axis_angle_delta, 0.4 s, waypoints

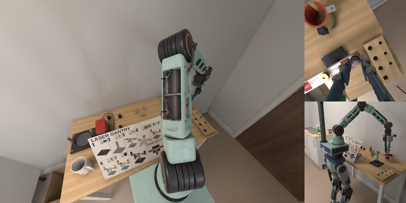R 413 -387 213, 11 -4 -99, -26 -97 1, 27. Base. Camera -5 104 784, 65 -27 -71, -38 -93 0

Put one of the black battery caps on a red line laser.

position: 0.2 0.6 2.4; rotation: 0.37 0.86 0.36 0.1; gripper: 6.7
base: 0.0 0.0 0.0
